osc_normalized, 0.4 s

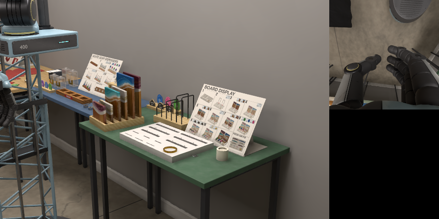R 477 -361 357, 0 0 -100, 0 100 0, 15, tips 0 -20 175, 30 18 178, 0 18 178, -30 18 178. Base. Camera 1817 -996 812, -64 71 -29, 75 67 0

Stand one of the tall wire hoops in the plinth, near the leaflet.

[0.000, 0.000, 0.000, 0.000, 0.000, 0.000, 0.80, 0.000, 0.000, 0.000, 0.000, 0.000, 0.000, 0.000, 0.000, 0.000, 0.000, 0.000, 0.000, -0.366, 0.000, 0.000]
